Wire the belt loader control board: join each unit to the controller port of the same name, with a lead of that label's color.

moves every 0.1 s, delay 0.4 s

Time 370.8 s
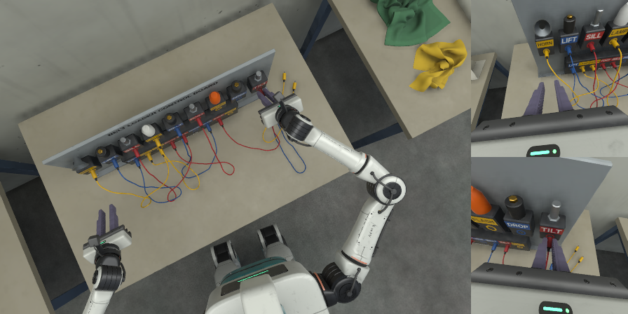C583 R522765337468572561589501546013e605724254 L393762236468570563589500546026e388737127

R501500500
R501500499
hold
hold
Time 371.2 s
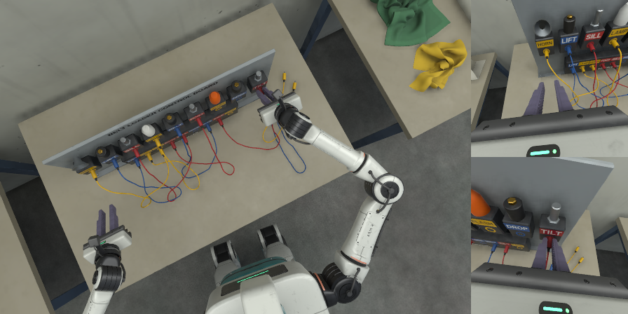C583 R522765338468572561589501546013e605724254 L393762236468570563589500546026e388737127

R501499499500500500514
hold
hold
hold
hold
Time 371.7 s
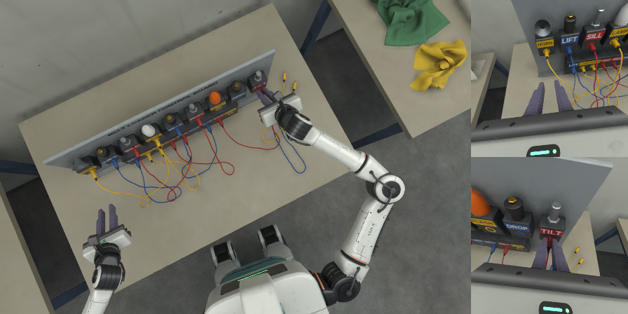C583 R522766338467571563589501546013e606724254 L393763236468570563589500546026e388737127

R500500500
R502496495
R506488486
R513485476500502500500e518492489
R519491468500504500500e524492485
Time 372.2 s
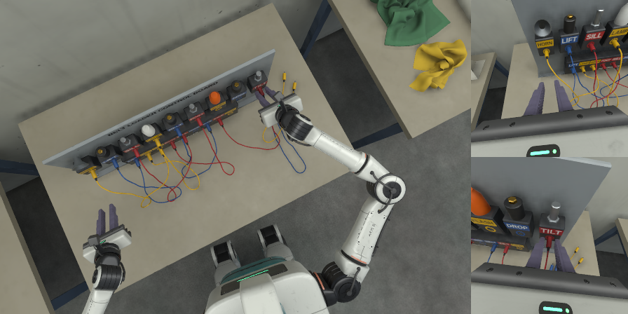C583 R522765337467571563589501546027e606724253 L393762236468570563589500546026e388737127

R525501464500506499500
R532510464499509499500
R539513476499511500500
R546510494499511500500
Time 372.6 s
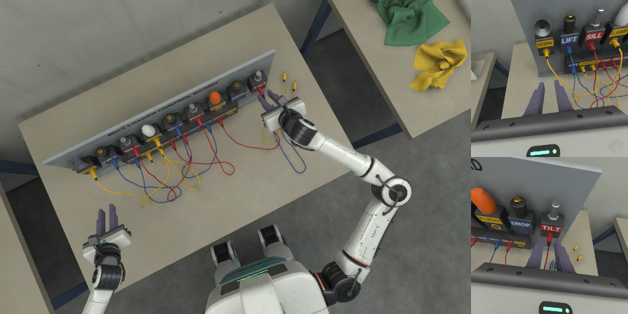C583 R526761330469571564590501544027e614722249 L393762236468570563589500546026e388736127

R549507510499511500500
R549506520499511500500
R543511526500511500500e507504494
R533522529500512499500
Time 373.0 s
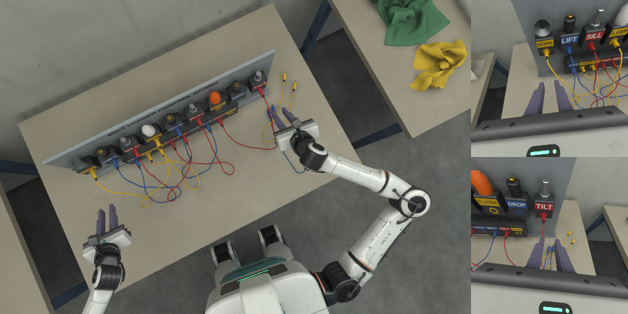C583 R541764318478571567595500531027e626725242 L393763236468570563589500546026e388736126

R520532529500512499500
R506540527500511500500
R498544525501510500500
R493545524501510500500
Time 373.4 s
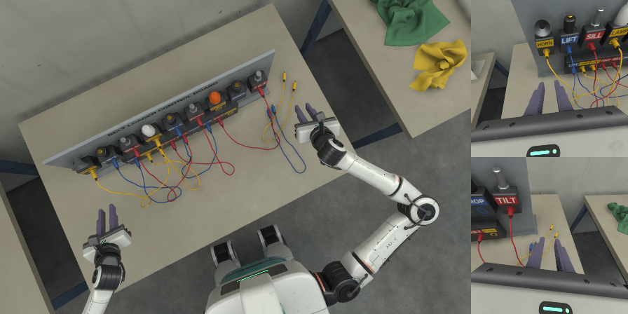C583 R561768327489571570599501515027e630728239 L393763236468570563589500546026e388737127

R492545523500510500500
R492543522500509500500e468510521
R493536518500507500500e473510516
R494526513501505500500
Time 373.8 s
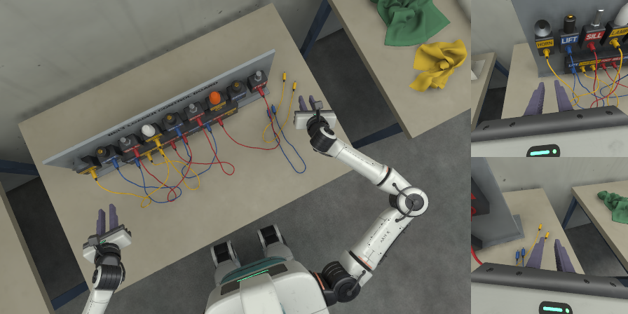C583 R563786339501571570600500499027e621732247 L393762236468570563589500546026e388737127

R496516507501503500500
R498506503
R499501501500500500500
hold
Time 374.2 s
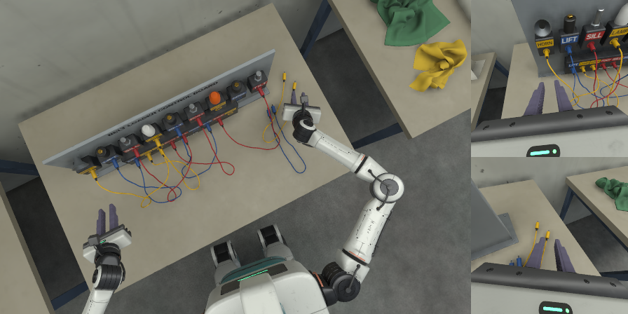C583 R560804348510571570599500485027e609737254 L393762236468570563589500546026e388736127

hold
R501505508500501500500
R503510516500502500500
R503515521500502500500
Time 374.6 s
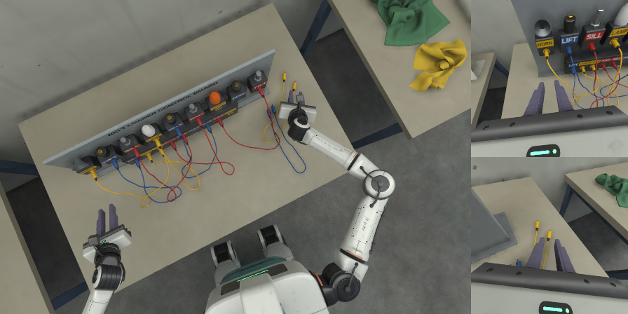C583 R560806349511571570599500484027e607738255 L393762236468570563589500546026e388737127

R503516523500502500500
R503516518500502500500
R502515511
R501514507
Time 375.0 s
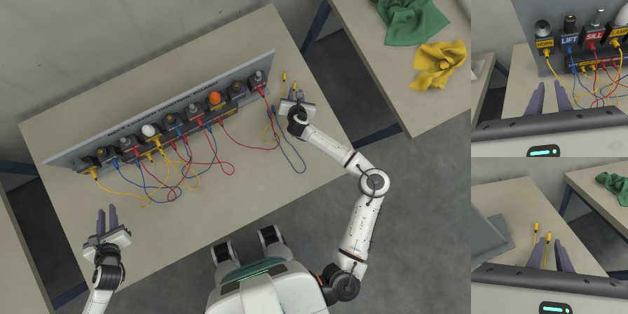C583 R561811356513571569598500482027e603741257 L393763236468570563589500546026e388737127

R501512505
R500507502
hold
hold
